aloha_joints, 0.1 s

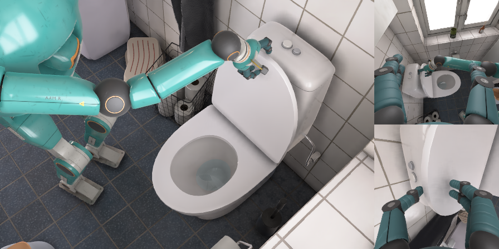R joints 102 -8 -27 43 -139 62 -16, 614 298 813, 29 61 -73, -27 -68 -68, 51, tips 0 -34 146, 12 33 147, -12 33 147. L joints 65 103 34 126 -71 83 -62, 395 237 1210, 77 -40 -50, -53 -84 -15, 126, tips 0 75 145, 12 -74 147, -12 -74 147. Torso joints 345. Camera 724 -440 1652, -22 46 -86, 90 43 0
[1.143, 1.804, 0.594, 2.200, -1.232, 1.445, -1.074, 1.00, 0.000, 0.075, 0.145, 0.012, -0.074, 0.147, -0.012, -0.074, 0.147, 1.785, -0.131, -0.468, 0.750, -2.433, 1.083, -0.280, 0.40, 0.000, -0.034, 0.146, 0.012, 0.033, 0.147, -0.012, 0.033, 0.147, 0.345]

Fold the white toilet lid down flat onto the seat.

[1.143, 1.805, 0.593, 2.200, -1.231, 1.444, -1.074, 1.00, 0.000, 0.075, 0.145, 0.012, -0.074, 0.147, -0.012, -0.074, 0.147, 1.680, -0.069, -0.490, 0.953, -2.449, 1.147, -0.234, 0.21, 0.000, -0.022, 0.146, 0.012, 0.022, 0.147, -0.012, 0.021, 0.147, 0.345]
